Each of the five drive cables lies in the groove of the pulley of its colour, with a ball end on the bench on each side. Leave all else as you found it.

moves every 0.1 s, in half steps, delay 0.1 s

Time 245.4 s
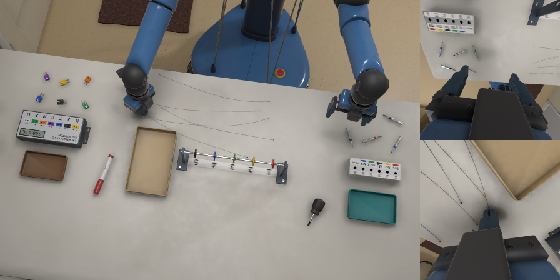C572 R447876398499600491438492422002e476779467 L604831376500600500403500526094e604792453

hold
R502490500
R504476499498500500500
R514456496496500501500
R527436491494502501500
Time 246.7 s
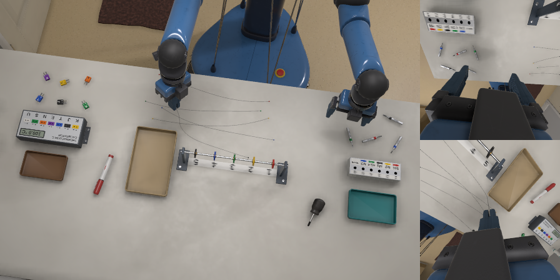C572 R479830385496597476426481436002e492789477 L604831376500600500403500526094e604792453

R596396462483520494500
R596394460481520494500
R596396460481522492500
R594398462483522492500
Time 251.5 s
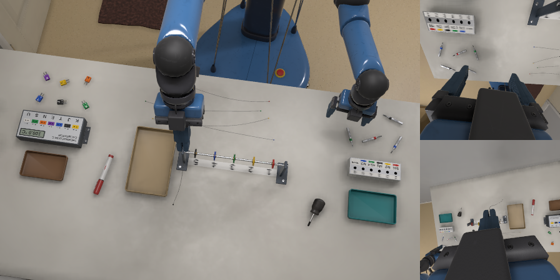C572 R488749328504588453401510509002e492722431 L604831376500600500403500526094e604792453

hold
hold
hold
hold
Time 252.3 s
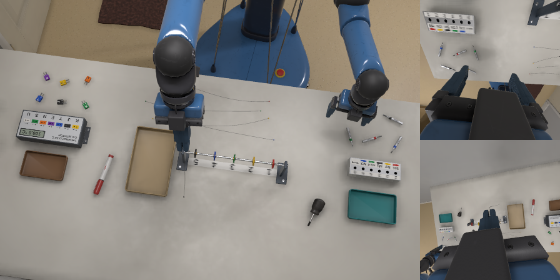C572 R488749328504588453401510509002e492722431 L604831376500600500403500526094e604792453

hold
hold
hold
hold
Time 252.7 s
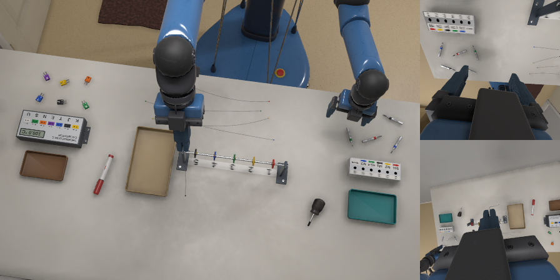C572 R488749328504588453401510509002e492722431 L604831376500600500403500526094e604792453

hold
hold
hold
hold
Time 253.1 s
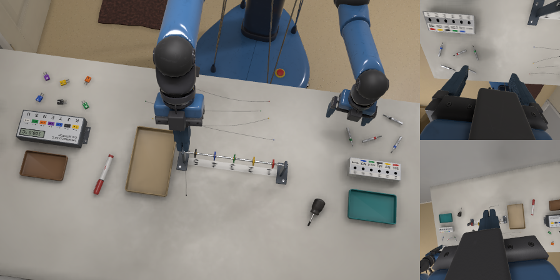C572 R488749328504588453401510509002e492722431 L604831376500600500403500526094e604792453

hold
hold
hold
hold
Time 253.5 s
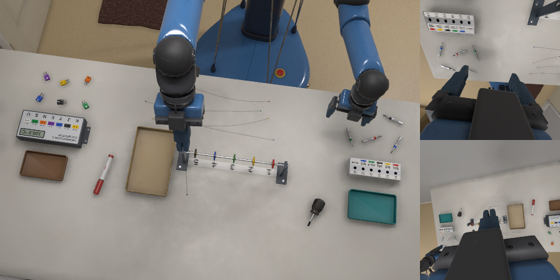C572 R488749328504588453401510509002e492722431 L604831376500600500403500526094e604792453

hold
hold
hold
hold
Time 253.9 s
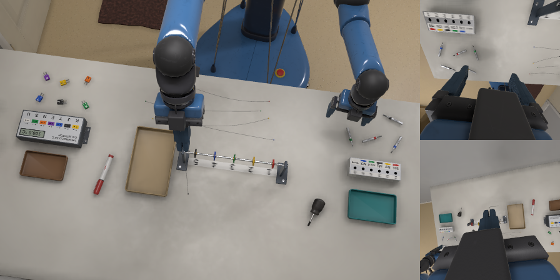C572 R488749328504588453401510509002e492722431 L604831376500600500403500526094e604792453

hold
hold
hold
hold
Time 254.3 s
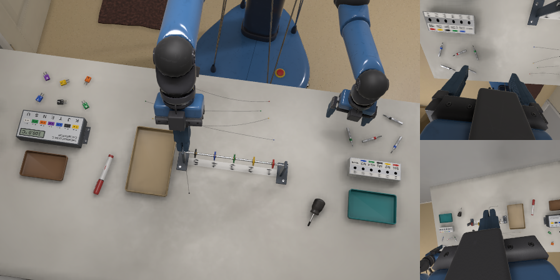C572 R488749328504588453401510509002e492722431 L604831376500600500403500526094e604792453

hold
hold
hold
hold
R500522500502500500500
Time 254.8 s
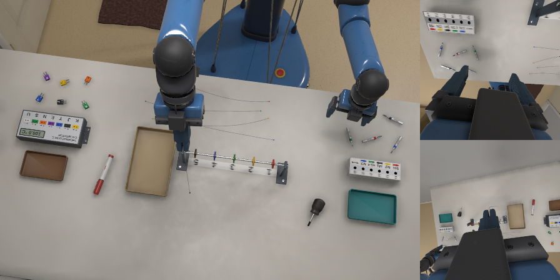C572 R488749328504588453401510509002e492722431 L604831376500600500403500526094e604792453

R500546500
R500562500
R500570500502500500500
R498580500
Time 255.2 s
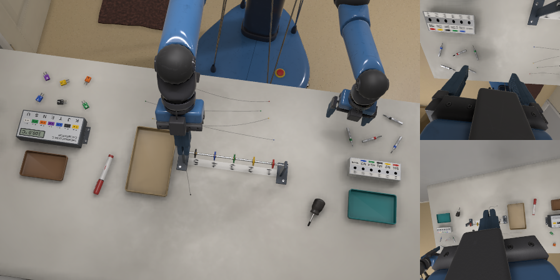C572 R488758327504588454401510509002e492726432 L604831376500600500403500526094e604792454

R498584502504500499500
R501572504504502499500
R501556508504502499500
R502542514506500499500
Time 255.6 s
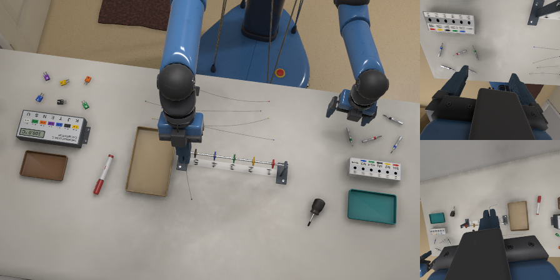C572 R487776328505590456401510510002e492730433 L604831376500600500403500526094e604792453

R503532520508500499500
R504528528510500499500
R506528533512500498500
R508526543512500498500
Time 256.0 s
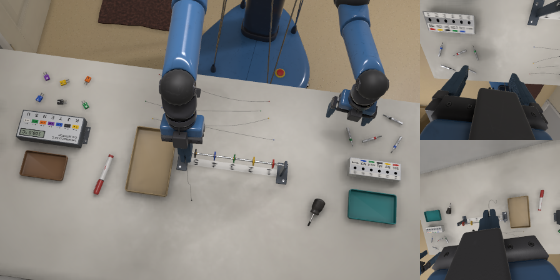C572 R488784332505592462401510510002e492735434 L604831376500600500403500526094e604792453

R507524554510500499500
R507522556510500499500
R507518552508500499500
R508516547506500499500
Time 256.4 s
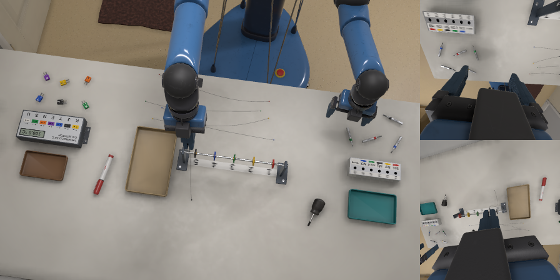C572 R490790342506595469401510511002e493749439 L604831376500600500403500526094e604792453

R508516545506500499500
R505512542
R505508536504498499500
R503504522
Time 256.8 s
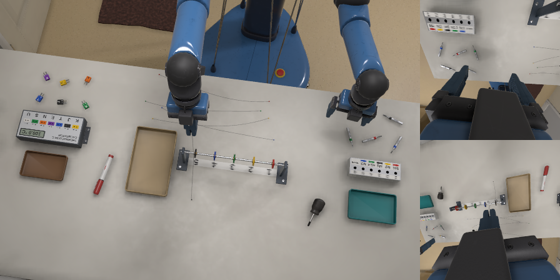C572 R491793353506596472401510512002e494760445 L604831376500600500403500526094e604792453

hold
R500500500
hold
hold
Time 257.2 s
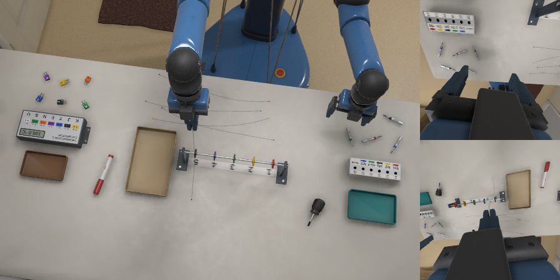C572 R491794355507596474401510511002e494762447 L604831376500600500403500526094e604792453

hold
hold
hold
hold
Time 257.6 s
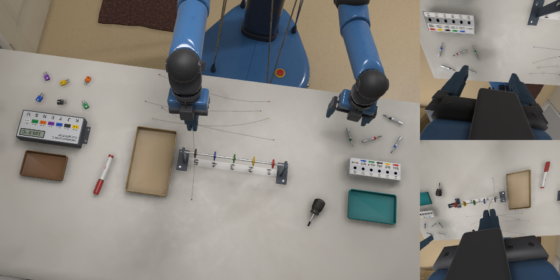C572 R491794355507596474401510511002e494762447 L604831376500600500403500526094e604792453

hold
hold
R501502504
R499504508
R500504512
